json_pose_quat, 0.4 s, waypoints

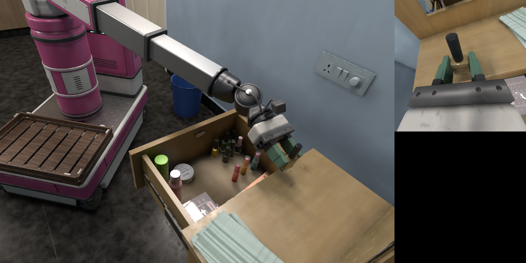R 528 973 234, 73 61 -32, 63 -78 -4, 35. Camera 962 799 664, -74 -9 -67, -18 98 7
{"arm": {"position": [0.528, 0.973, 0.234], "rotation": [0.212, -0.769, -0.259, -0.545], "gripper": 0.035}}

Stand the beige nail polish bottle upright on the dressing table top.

{"arm": {"position": [0.541, 1.003, 0.223], "rotation": [0.246, -0.709, -0.295, -0.591], "gripper": 0.000}}
